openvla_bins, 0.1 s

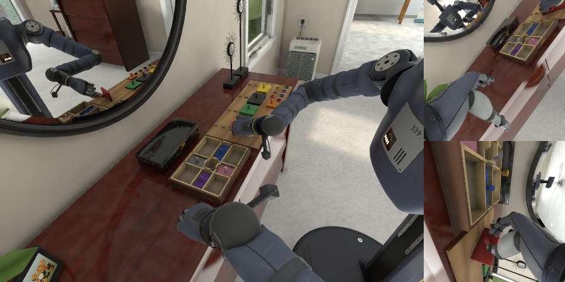R 131 -41 982, 17 -1 99, -99 -3 17, 22, tips 15 28 124, 24 65 126, 6 66 125, -10 40 66, -21 39 60. L -6 216 533, 8 76 65, 64 46 -62, 96, tips 15 12 123, 21 -106 124, 4 -106 125, -13 -107 122, -28 -104 102. Base. Camera 1461, -9 -75 -65

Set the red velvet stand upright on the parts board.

129 127 135 128 128 128 60 128 128 128 128 128 128 128 128 128 128 128 128 128 128 128 128 128 128 128 128 128 255 128 128 128 128 128 128 128 128 128 128 128 128 128 128 128 128 128 128
